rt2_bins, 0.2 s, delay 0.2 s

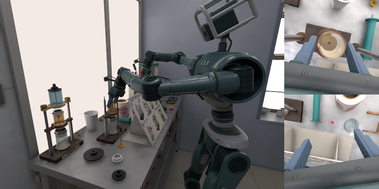R 460 -320 299, 36 2 -93, 11 -99 2, 84. L 604 -65 212, 42 -11 -90, -26 -97 0, 57. Base. Camera 340 812 508, 9 -96 -26, -100 -9 0

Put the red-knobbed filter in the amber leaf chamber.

0 141 131 103 126 154 139 167 126 130 158 128 128 128 122 128 128 128
